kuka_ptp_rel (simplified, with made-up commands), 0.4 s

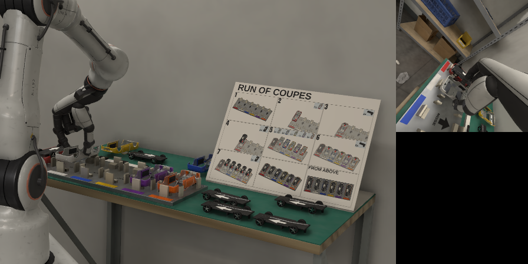R joints -42 4 113 29 60 -123, 357 434 60, 18 11 -98, -49 87 1, 32, tips 21 29 176, 21 101 178, 9 64 88, -14 61 79, -32 60 72. Torso joints 346. Base. Camera -260 -1224 497, 51 83 -21, 86 -51 5

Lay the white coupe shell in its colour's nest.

PTP_REL {A1 0.05, A2 1.43, A3 0.63, A4 1.41, A5 -1.03, A6 -2.06}
GRIP(17.0)
